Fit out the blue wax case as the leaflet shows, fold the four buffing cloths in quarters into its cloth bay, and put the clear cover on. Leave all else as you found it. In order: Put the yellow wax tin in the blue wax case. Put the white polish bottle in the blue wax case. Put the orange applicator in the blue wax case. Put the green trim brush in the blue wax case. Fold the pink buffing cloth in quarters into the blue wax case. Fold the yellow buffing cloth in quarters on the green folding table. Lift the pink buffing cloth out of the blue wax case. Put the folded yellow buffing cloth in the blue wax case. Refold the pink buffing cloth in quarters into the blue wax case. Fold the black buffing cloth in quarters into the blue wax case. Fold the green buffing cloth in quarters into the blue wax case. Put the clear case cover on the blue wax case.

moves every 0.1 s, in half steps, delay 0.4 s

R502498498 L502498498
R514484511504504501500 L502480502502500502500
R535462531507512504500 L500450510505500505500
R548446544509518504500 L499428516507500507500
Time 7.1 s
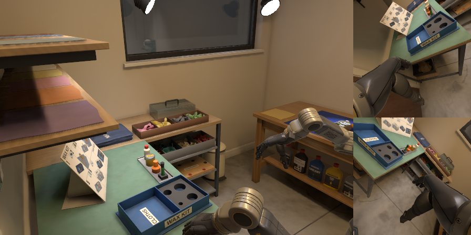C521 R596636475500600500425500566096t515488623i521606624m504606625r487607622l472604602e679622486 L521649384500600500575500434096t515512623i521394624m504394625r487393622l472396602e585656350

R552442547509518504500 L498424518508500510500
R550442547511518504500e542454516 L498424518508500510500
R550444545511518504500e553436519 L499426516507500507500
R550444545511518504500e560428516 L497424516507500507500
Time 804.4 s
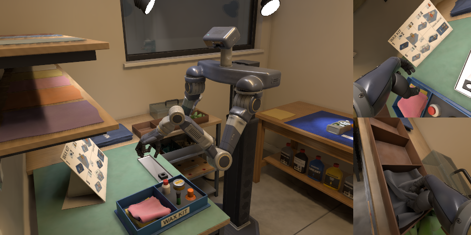C521 R506686722500600500404500527007t516533624i524555626m507555625r490541566l479539560e506654652 L466638498490600500600510499044t515483624i523424625m506424625r490460566l479461560e547648502

Rt501508498m499496498
Rt502517494i497491497m499492495r500500498l500500498
Rt503525490i496487495m498488493r500500497
Rt503527489i495486494m498487492l501500497
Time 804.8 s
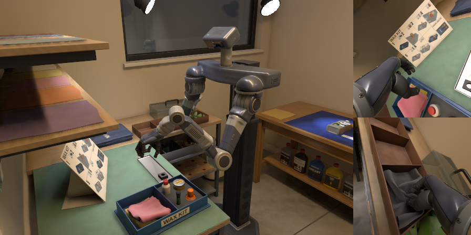C521 R506686723500600500404500527002t515534626i525551626m507551627r490541566l479539560e506654652 L466638498490600500600510499044t515483624i523424625m506424625r490460566l479461560e547648502

Rm498487493r500500497
Rr500500497l501501497
Ri497486494
Rr500500497l500500498
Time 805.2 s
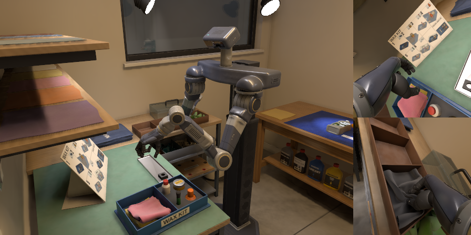C521 R506686723500600500404500527000t515535625i525550626m507550626r490541563l479539558e506654652 L466638498490600500600510499044t515483624i523424625m506424625r490460566l479461560e547648502

Rl500500498
Ri493488495r500501497l500500498
Rl500501498
R502488498500502500500r500501498l500501498
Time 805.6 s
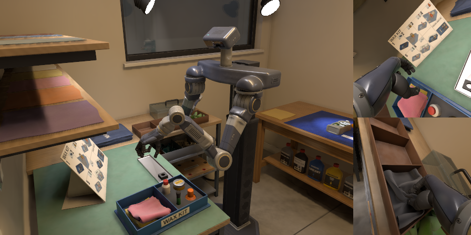C521 R506686723500600500404500527000t515536625i527549625m503548625r490541560l479540555e506654652 L466638498490600500600510499044t515483624i523424625m506424625r490460566l479461560e547648502

R502476498500504502500
R502458500501506504500r499501499l500501499
R500444500501506504500
R498438498501508504500r499501499
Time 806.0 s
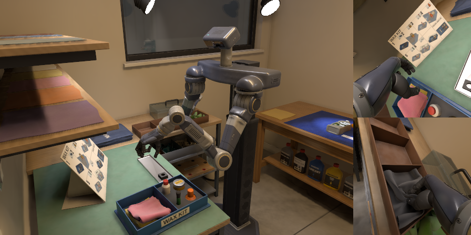C521 R506685722500600500404500527000t515536625i525550626m503547625r490541557l479541552e506654652 L466638498490600500600510499044t515483624i523424625m506424625r490460566l479461560e547648502

R498438498501508504500r500501499
R498438498502510509500
R498438498506512511500
R499438496507512514500
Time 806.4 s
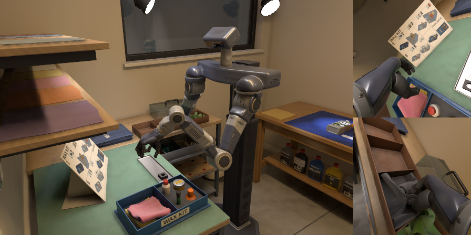C521 R505673722497600501406497533000t515536625i525550626m503547625r490542556l478542551e504652654 L466638498490600500600510499044t515483624i523424625m506424625r490460566l479461560e547648502

R497436495507512516500
R497438493507512516500
R497438493507514516500
R495438493507514518500e499496504
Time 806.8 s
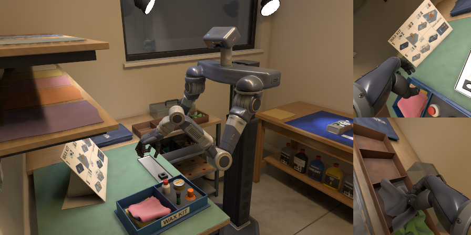C521 R504661722490599506409489539000t515536625i525550626m503547625r490543556l478542551e502650656 L466638498490600500600510499044t515483624i523424625m506424625r490460566l479461560e547648502

R495438493507512518500e508502502
R497440493507512516500e505500503
R495442493509512514500e497496504
R491442492509512514500e495496505
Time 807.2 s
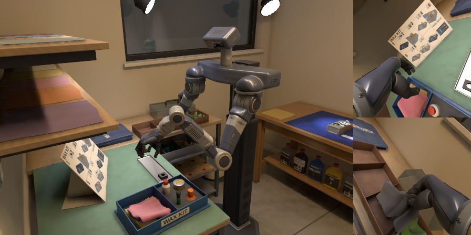C521 R502647721479597513415476547000t515536625i525550626m503547625r490543556l478542551e500649658 L466638498490600500600510499044t515483624i523424625m506424625r490460566l479461560e547647502

R489440492508510512500e495494507
R490438490508510512500e492490511
R492440490508510512500e490488510
R490444490508508512500
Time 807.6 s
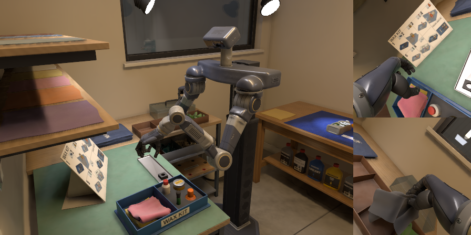C521 R500635720471593521423464553000t515536625i525550626m503548625r490543556l478542551e500648658 L466638498490600500600510499044t515483624i523424625m506424625r490460566l479461560e547648502

R490442490508508512500
R490440488508510512500
R490440488510510512500
R492450490508508510500
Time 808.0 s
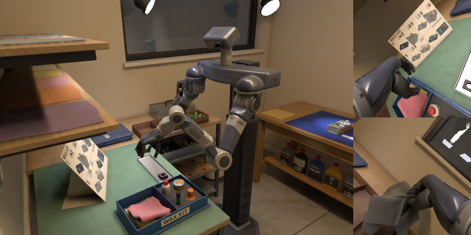C521 R496620718464588530431453556000t514536625i525550626m503548625r490543556l478542551e498645661 L466638498490600500600510499044t515483624i523424625m506424625r490460566l479461560e547647502

R495464493505506507500
R499478496
hold
hold
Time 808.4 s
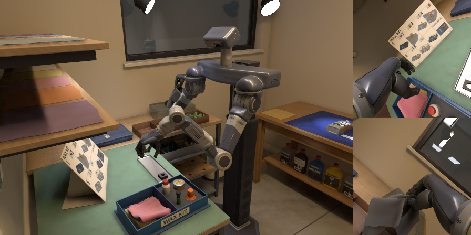C521 R494609716460584537438445557000t514537625i525550626m503548625r490543556l478542551e494641663 L466638498490600500600510499044t515483624i523424625m506424625r490460566l479461560e547647502

hold
hold
hold
hold
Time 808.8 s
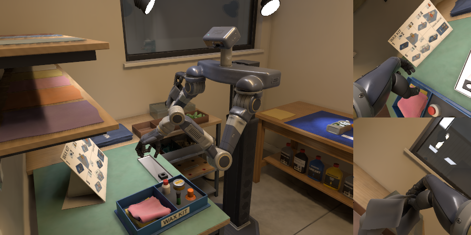C521 R493607715460583539440444557000t514537624i525550626m503548625r490543556l478542551e494640664 L466638498490600500600510499044t515483624i523424625m506424625r490460566l479461560e547647502

hold
hold
hold
hold
